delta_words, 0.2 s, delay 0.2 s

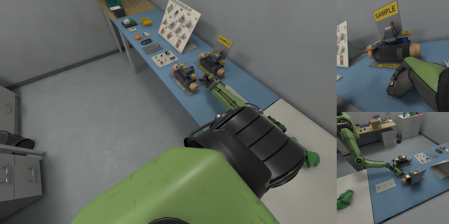R 258 636 644, -46 67 59, 78 -1 62, 8, tips 17 30 123, 16 63 124, 6 44 73, -10 40 64. Base. Camera 648, 0 88 48, 100 0 0

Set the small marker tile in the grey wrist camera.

R up 12 away 1 tipaway 0 close 8t498507499i500493499m500500496r500500496 B500500500
